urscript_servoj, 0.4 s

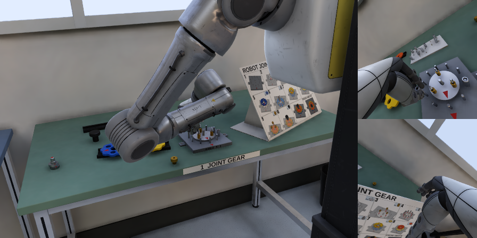R joints 47 89 -38 114 -108 66 -137, 559 -359 353, 0 0 -100, 100 0 0, 104, tips 9 -10 133, 25 112 135, 7 113 135, -11 113 131. L joints 15 38 -60 125 -9 -92 84, 480 176 69, 6 1 -100, -96 -26 -6, 4, tips 17 -39 134, 26 -58 135, 7 -60 135, -11 -47 60. Torso joints 882. Base. Camera -458 552 514, 88 -30 -37, -35 -94 -5
servoj([0.8202, 1.5469, -0.6619, 1.9936, -1.8788, 1.1454, -2.3976]) # right
rq_move(0) # right
set_thumb([0.009, -0.010, 0.133]) # right
set_index([0.025, 0.112, 0.135]) # right
set_middle([0.007, 0.113, 0.135]) # right
set_ring([-0.011, 0.113, 0.131]) # right
servoj([0.2704, 0.6671, -1.0490, 2.1741, -0.1496, -1.6017, 1.4609]) # left
rq_move(246) # left
set_thumb([0.017, -0.039, 0.134]) # left
set_index([0.026, -0.058, 0.135]) # left
set_middle([0.007, -0.060, 0.135]) # left
set_ring([-0.011, -0.047, 0.060]) # left
set_torso([0.882])
set_base([0.000, 0.000, 0.0000])

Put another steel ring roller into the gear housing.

servoj([0.8199, 1.5481, -0.6614, 1.9953, -1.8786, 1.1451, -2.3967]) # right
servoj([0.2699, 0.6639, -1.0531, 2.1667, -0.1534, -1.6002, 1.4598]) # left
rq_move(255) # left
set_thumb([0.018, -0.051, 0.130]) # left
set_index([0.024, -0.051, 0.133]) # left
set_middle([0.006, -0.053, 0.132]) # left
set_ring([-0.011, -0.046, 0.060]) # left
set_base([0.000, 0.000, -0.0003])
